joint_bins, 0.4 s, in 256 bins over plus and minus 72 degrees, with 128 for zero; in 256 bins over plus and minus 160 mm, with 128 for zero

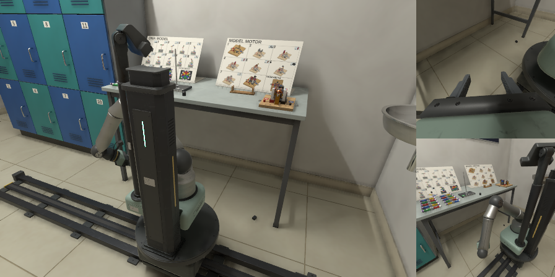R joints -73 47 21 108 -51 84 -12, 181 372 397, 63 -53 -57, -64 -76 1, 70. Torso joints 34. Base. Camera -733 -447 1141, 83 33 -44, 38 -92 2

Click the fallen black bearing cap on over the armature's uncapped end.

131 138 124 129 123 116 134 163 128 128 128 128
